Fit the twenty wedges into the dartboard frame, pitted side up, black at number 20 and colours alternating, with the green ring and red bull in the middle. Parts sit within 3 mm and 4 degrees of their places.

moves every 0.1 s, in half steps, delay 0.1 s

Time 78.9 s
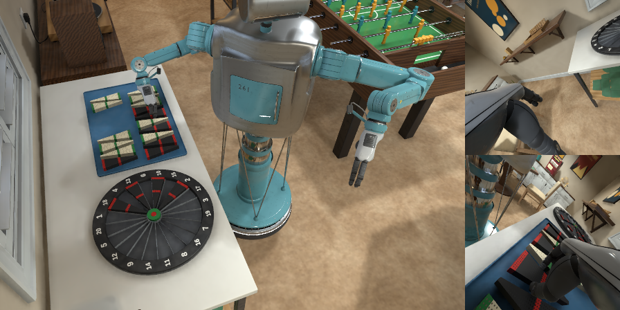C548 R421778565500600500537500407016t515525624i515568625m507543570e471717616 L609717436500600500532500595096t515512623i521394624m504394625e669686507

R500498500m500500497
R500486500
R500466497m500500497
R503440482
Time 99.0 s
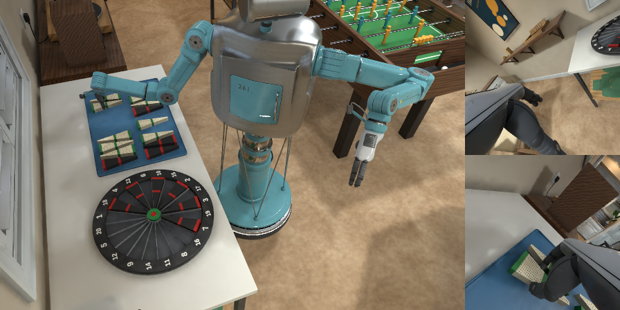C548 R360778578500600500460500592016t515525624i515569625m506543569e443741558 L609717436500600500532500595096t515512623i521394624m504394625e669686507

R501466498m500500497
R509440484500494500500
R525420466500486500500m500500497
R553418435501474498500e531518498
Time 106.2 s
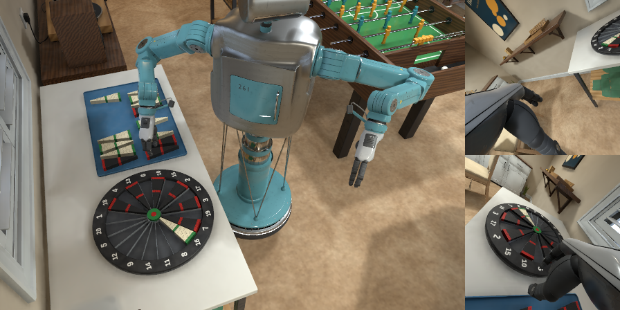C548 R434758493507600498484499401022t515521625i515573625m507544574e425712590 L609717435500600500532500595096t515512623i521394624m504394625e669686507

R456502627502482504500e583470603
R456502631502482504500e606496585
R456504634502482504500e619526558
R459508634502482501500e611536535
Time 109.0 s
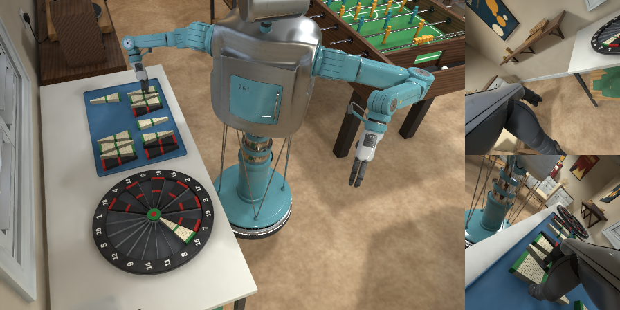C548 R405778608500600500536500407022t515521625i515573625m507544574e458712616 L609717436500600500532500595096t515512623i521394624m504394625e669686507

hold
Rt500504500i500498500
Rt500506500i500495500
Rt500506500
R500502500t500502500i500499500
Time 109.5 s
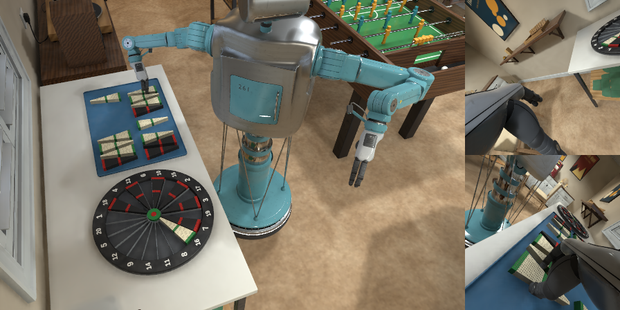C548 R405778608500600500536500407018t515524625i515571626m507544574e458712616 L609717436500600500532500595096t515512623i521394624m504394625e669686507

Rt501505499i501496499m500500499
Rt501509497i501492498m500500497
R500500500t501510497i501491498
Ri501490498m500500497
Rm500500497
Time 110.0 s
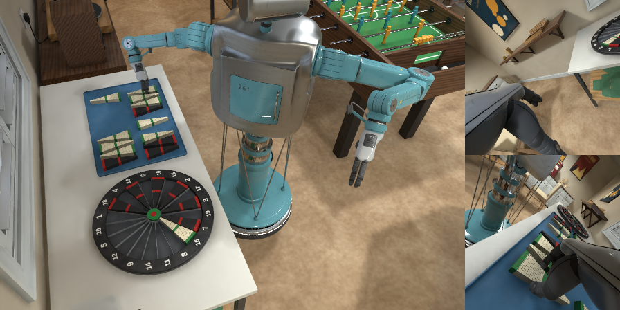C548 R405779608500600500536500407016t515526624i515570625m507544572e458712616 L609717436500600500532500595096t515512623i521394624m504394625e669686507

Rm500500497
Rm500500497
hold
Rm500500497
hold
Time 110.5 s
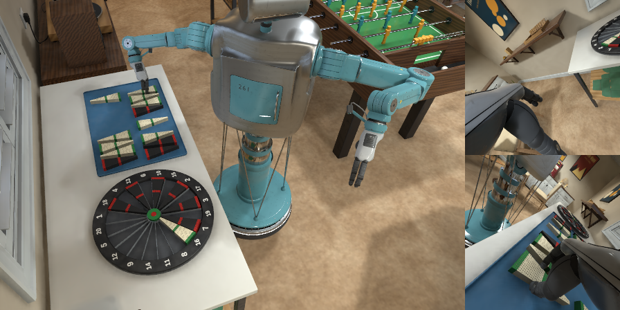C548 R405779608500600500536500407016t515526624i515570625m507544567e458712616 L609717436500600500532500595096t515512623i521394624m504394625e669686507

R500498500m500500497
R500486500
R501468498
R505442484m500501498
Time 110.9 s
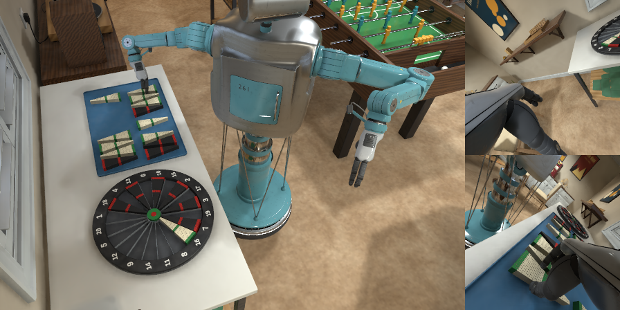C548 R405777608500600500537500407016t515526624i515570625m507544564e458712617 L609717436500600500532500595096t515512623i521394624m504394625e669686507

R508426462500502500500
R517444426500504500500
R526472390500506500500
R532492369498506499500
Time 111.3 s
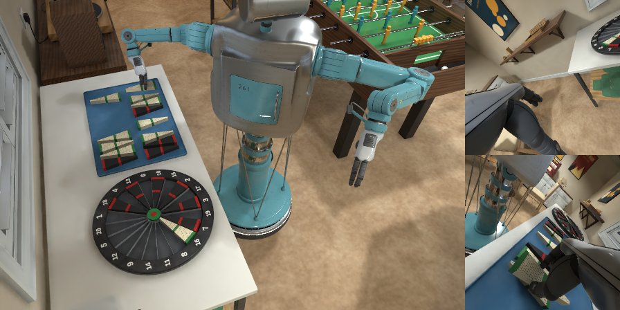C548 R408765596500600501535501406017t515526624i515570625m507545562e464710620 L609717436500600500532500595096t515512623i521394624m504394625e669686507

R535498364498506499500
R537500366498506499500
R538500364497506500500
R540500365497508500500
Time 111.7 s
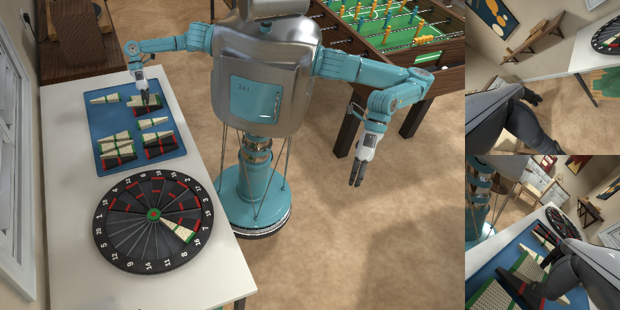C548 R415764568500600501531501405017t515526624i515570625m507545562e469716617 L609717436500600500532500595096t515512623i521394624m504394625e669686507

R540500365497508500500
R541500366498506499500
R542502365498506499500
R544502366497506500500
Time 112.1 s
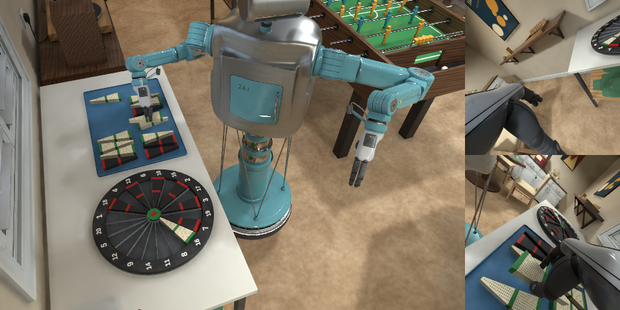C548 R423764540500600501526501403017t515526624i515570625m507545562e466723611 L609717436500600500532500595096t515512623i521394624m504394625e669686507

R546500367497506500500
R548500367498508499500e463550426
R550500368498508499500e466552411
R552500369499506502500e469548400
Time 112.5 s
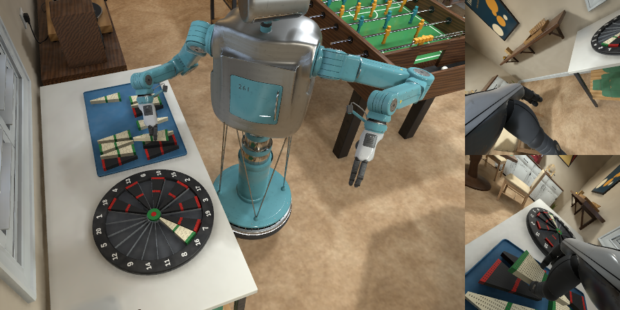C548 R433764512501600501520500402017t515526624i515570625m507545562e458732598 L609717436500600500532500595096t515512623i521394624m504394625e669686507

R550500371499506502500e476544391
R553500370499506502500e488542382
R556500370500506500500e500536376
R558500371498506499500e511528374
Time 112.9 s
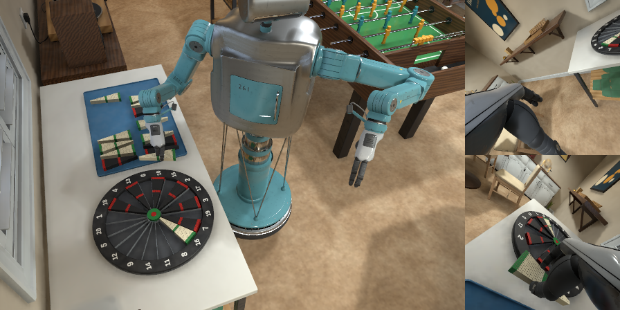C548 R444764485500600501516501401017t515526624i515570625m507545562e453742576 L609717436500600500532500595096t515512623i521394624m504394625e669686507

R558500374497506500500e521520377
R559502372499508502500
R561500373499508502500
R564500376499506502500e519486390
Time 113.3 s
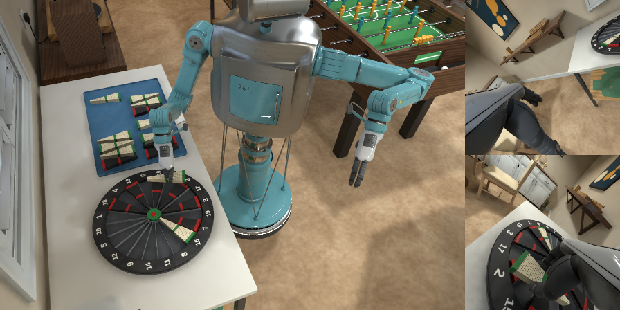C548 R456764459500600501511501401017t515526624i515570625m507545562e456746549 L609717436500600500532500595096t515512623i521394624m504394625e669686507

R563502380499504502500e496472398
R558510391499504502500e486466411
R546518410500504500500e486466428
R528526446498504499500e484476461
